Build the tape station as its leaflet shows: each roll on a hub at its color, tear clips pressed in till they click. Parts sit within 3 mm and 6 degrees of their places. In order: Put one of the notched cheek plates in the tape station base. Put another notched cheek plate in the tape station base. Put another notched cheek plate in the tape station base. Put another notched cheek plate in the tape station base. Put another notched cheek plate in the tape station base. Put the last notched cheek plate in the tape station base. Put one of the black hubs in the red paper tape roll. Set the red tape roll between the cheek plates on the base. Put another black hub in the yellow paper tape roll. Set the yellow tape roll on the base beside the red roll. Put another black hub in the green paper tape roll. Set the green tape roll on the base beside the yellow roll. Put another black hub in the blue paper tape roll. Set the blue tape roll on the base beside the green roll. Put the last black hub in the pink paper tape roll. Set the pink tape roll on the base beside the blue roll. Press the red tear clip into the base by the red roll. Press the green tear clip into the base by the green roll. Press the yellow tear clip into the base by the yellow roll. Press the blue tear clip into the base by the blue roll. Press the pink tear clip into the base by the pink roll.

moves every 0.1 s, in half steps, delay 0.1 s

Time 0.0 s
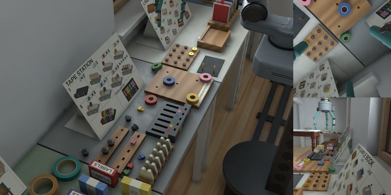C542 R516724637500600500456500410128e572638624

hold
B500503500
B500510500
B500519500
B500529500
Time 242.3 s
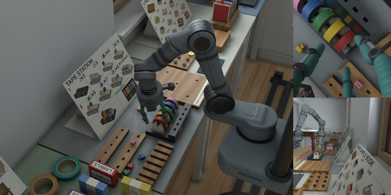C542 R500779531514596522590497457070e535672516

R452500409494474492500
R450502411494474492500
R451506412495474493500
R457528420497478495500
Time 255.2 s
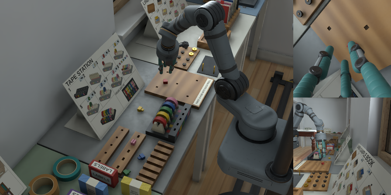C542 R516781619498594535590517459035e552676562

B500473500
B500463500
B500453500
B500446500
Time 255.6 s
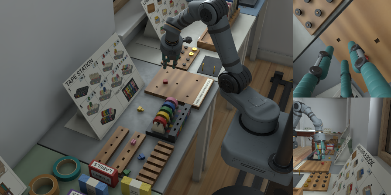C542 R523781633498594535590517459035e559676576

B500441499
B501437499
B501436500
B500436500
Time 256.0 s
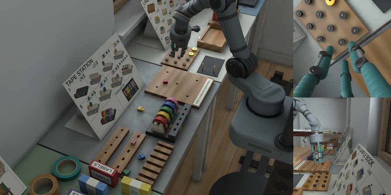C542 R535781659498594535590517459035e571676601

B500438500
B500443500
R499500498 B501448500
B501456499
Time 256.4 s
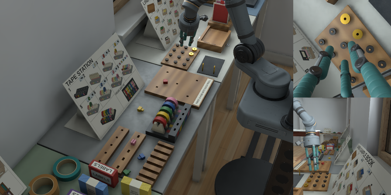C542 R547781682498594535590517459035e583676624

B500465499
B500475500
B500486500
hold
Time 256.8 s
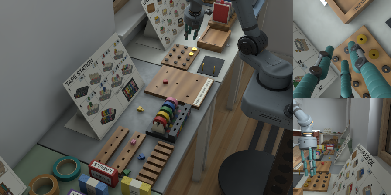C542 R553781693498594534589517459035e588676635

hold
R495496489502494496500 B500500500
R491492480503486491500
R486494466503478486500
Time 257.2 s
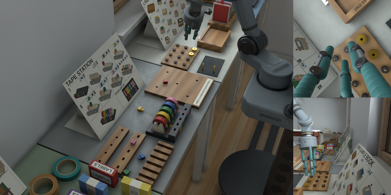C542 R551781691499593536592515464035e587676633

R481498455505470482500
R479500452506468481500
R480500453505470479500
R477500453505468479500
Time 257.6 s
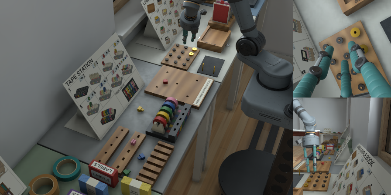C542 R547780681503592540599502486035e583675627

R479500452505468479500
R479500452506468481500
R477500453506468481500
R480500453505470479500
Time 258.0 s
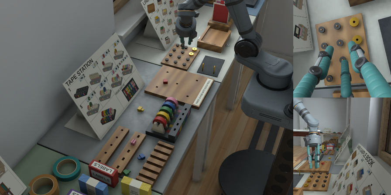C542 R542780669507589546598485514035e577675619

R479500452505470479500
R477500453505468479500
R477500453505468479500
R479500452506468481500
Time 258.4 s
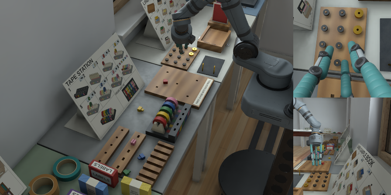C542 R537780659509586551590471534035e572675611

R479500452506468481500
R477500453505468479500
R478500454505470479500
R477500453506468481500
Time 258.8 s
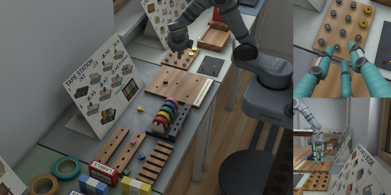C542 R533780649508582557574457552035e567676603

R477498453506468481500
R477498453505468479500
R477500453505470479500
R477500453506470481500
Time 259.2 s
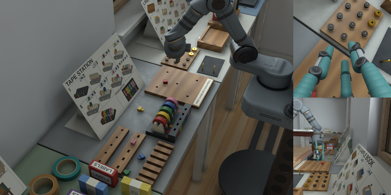C542 R527780637505578563548443566035e562678594

R477500453506468481500
R476500451505468482500
R477500453504468481500
R477500453505468479500
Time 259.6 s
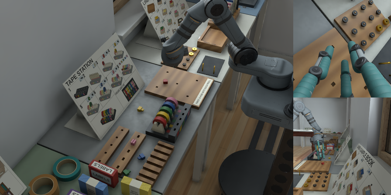C542 R522780626500575567521435573035e559679586

R477502453506468481500
R477516453506470481500
R480532458506474484500
R487546475503482491500
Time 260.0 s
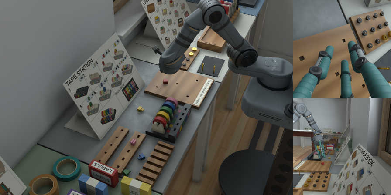C542 R517784616495572570497430571035e554683576

R496548491
R502530499
R500510500497500499500
hold
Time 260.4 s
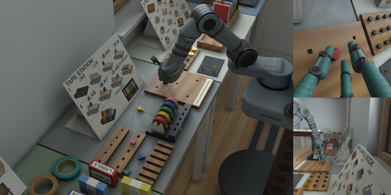C542 R517790616495572570495430571035e550687574

hold
R499506503501500502500
R499512503503500501500
R498518501
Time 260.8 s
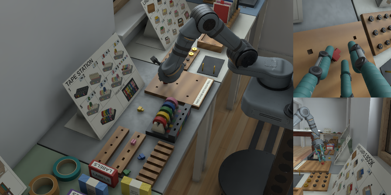C542 R517791616495571570495430571035e549688574

R497520499
R500516500
R501512497
R501506497
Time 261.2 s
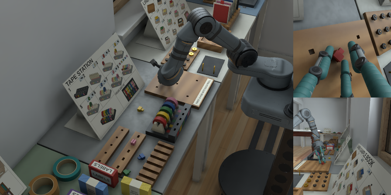C542 R517795616495571570495430571035e547690573

hold
hold
R500500500500502500484
hold
R500500500500500500500
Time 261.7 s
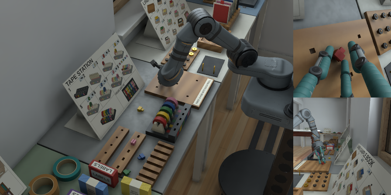C542 R517795616495571570495430571029e546690573

hold
hold
hold
hold
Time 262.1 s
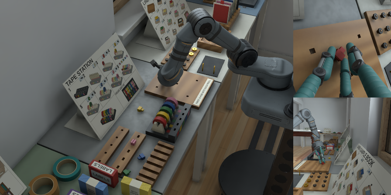C542 R517795616495571570495430571026e546690573

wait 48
R500478500500500500474
R502450499
R503422493499504506500
R503410483496508512500
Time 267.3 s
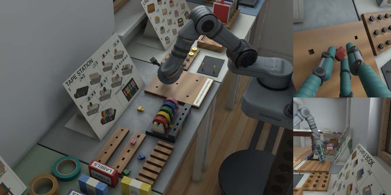C542 R517787616495571570496430571026e553683575

R504424471495512521500
R506446459494518526500
R505472455493520529500
R504492453492520530500
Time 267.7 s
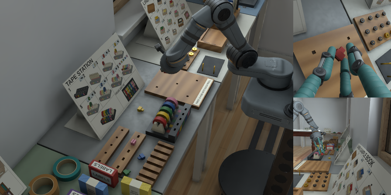C542 R518773608489574567516435574026e565676574

R504500456492518530500
R505502455491518528500
R505500455489518530500
R504500453489520530500
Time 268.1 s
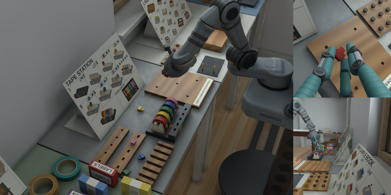C542 R519772598481575564540446574026e569674571

R505500455488520528500
R505502455485520527500
R507502454485520527500
R505500455484520526500
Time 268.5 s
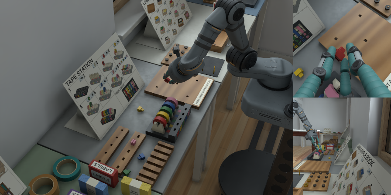C542 R520772588474576560561465571026e572673567

R505500455484518526500
R505500455485518527500
R505500455485520527500
R505500455484520526500
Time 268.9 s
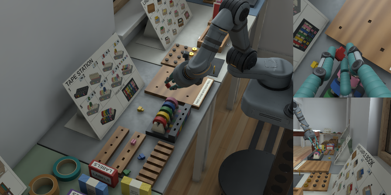C542 R522772578466576556576488563026e576673564

R505500455481520525500
R505500455481520525500
R506500457480520524500
R505502455479518522500
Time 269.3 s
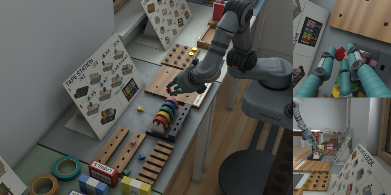C542 R523772567458576550586515549026e578672561

R507502454479518522500
R507500454480520524500
R505500455480520524500
R505500455480518524500
